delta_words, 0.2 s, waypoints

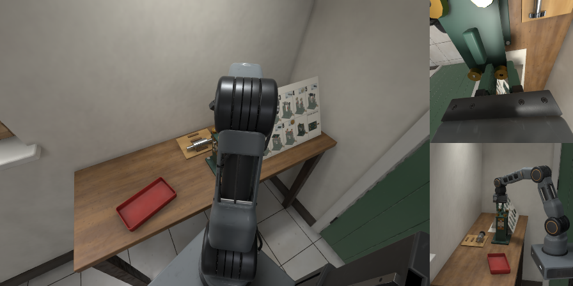R 89 474 582, 0 100 0, -47 0 88, 23. Base. Head -45 46. Camera 1443, 0 72 70, 100 0 0

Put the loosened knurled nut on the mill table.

R left 1 up 1 ccw 26 close 23 B500500500
